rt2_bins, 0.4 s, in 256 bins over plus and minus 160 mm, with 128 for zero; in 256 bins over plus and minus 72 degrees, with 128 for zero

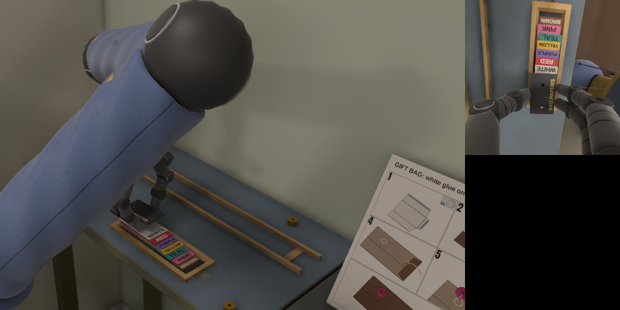R 490 -26 64, 1 -1 -100, -96 -29 -1, 46, tips 0 -35 177, 15 33 178, -15 34 178. Base. Camera 90 -1007 775, 46 74 -48, 86 -51 4

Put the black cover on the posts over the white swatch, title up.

0 126 128 125 128 128 126 183 128 128 128 128 128 128 128 128 128 128 128 128
